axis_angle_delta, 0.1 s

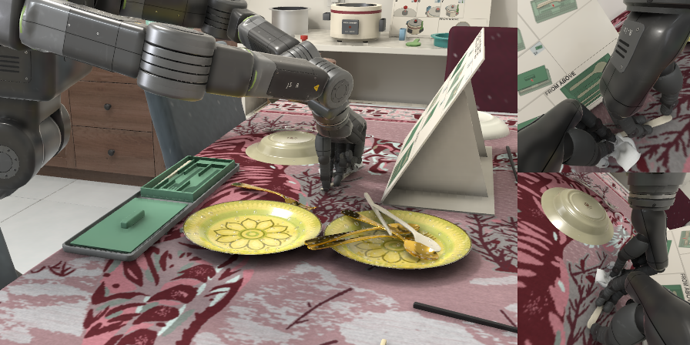R 572 -74 766, -3 -9 -100, 36 93 -9, 24, tips 15 28 125, 24 67 125, 6 66 125, -10 40 66, -21 39 60. L 603 6 771, -4 -10 -99, -94 35 0, 0, tips 16 -42 125, 25 -50 126, 4 -45 124, -10 -43 56, -22 -42 51. Base. Camera 479 -1302 1197, -3 95 -32, 100 3 -1

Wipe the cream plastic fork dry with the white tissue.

right position: 0.0 -0.1 -0.1; rotation: -0.94 0.25 -0.22 0.3; gripper: 2.4; thumb: 0.0 0.0 0.0; index: -0.2 -0.3 -0.1; middle: 0.1 0.1 0.0; little: 0.0 0.0 0.0
left position: 0.4 0.9 -0.1; thumb: 0.0 -1.1 -0.4; index: -0.3 0.7 -0.3; middle: 0.2 0.3 -0.1; ring: 0.0 0.0 0.0; little: 0.1 0.1 0.0
base: 0.0 0.0 0.0
